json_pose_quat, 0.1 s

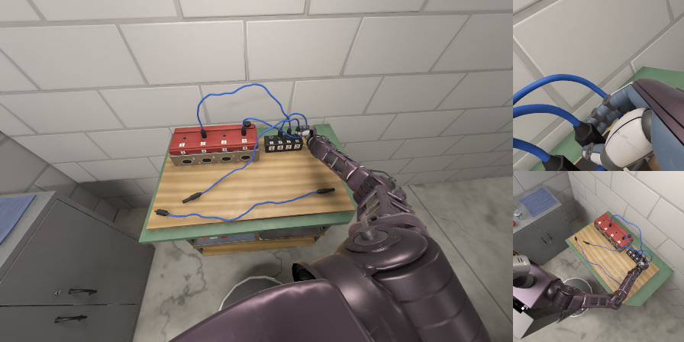R 610 -490 122, 87 28 -40, 27 -96 -8, 14, tips 10 24 104, 20 51 105, 7 52 106, -9 37 47, -18 35 43. Base. Head -25 52. Camera 117 -35 644, 55 -26 -79, -43 -90 0
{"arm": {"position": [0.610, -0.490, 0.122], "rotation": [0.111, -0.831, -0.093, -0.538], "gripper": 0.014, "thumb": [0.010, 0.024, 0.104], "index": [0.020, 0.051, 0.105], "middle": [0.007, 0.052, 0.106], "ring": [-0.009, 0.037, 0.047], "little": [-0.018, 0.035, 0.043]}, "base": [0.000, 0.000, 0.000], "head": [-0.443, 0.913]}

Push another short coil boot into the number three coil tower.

{"arm": {"position": [0.611, -0.490, 0.114], "rotation": [0.111, -0.831, -0.093, -0.537], "gripper": 0.000, "thumb": [0.016, 0.061, 0.086], "index": [0.016, 0.033, 0.097], "middle": [0.004, 0.031, 0.095], "little": [-0.019, 0.035, 0.043]}}
